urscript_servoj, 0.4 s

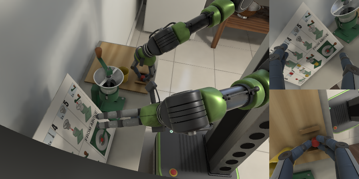R joints -36 -10 90 -37 -60 -113, 393 -64 28, 0 0 -100, -95 31 0, 11, tips 0 -14 144, 12 14 146, -12 15 146. L joints 32 -13 118 34 -106 -8, 463 297 228, 79 -19 -58, -58 -53 -62, 126, tips 0 75 145, 12 -74 147, -12 -74 147. Torso joints 781. Base. Camera 444 651 782, -2 -64 -77, -100 -6 7
servoj([-0.6313, -0.1701, 1.5699, -0.6472, -1.0511, -1.9653]) # right
rq_move(233) # right
set_thumb([0.000, -0.014, 0.144]) # right
set_index([0.012, 0.014, 0.146]) # right
set_middle([-0.012, 0.015, 0.146]) # right
servoj([0.5622, -0.2328, 2.0676, 0.5855, -1.8504, -0.1428]) # left
rq_move(0) # left
set_thumb([0.000, 0.075, 0.145]) # left
set_index([0.012, -0.074, 0.147]) # left
set_middle([-0.012, -0.074, 0.147]) # left
set_torso([0.781])
set_base([0.000, 0.000, 0.0000])

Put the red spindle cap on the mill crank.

servoj([-0.6348, -0.1739, 1.6273, -0.6273, -1.0799, -2.0092]) # right
rq_move(255) # right
set_thumb([0.000, -0.004, 0.140]) # right
set_index([0.012, 0.006, 0.143]) # right
set_middle([-0.012, 0.006, 0.143]) # right
set_base([0.000, 0.000, -0.0001])
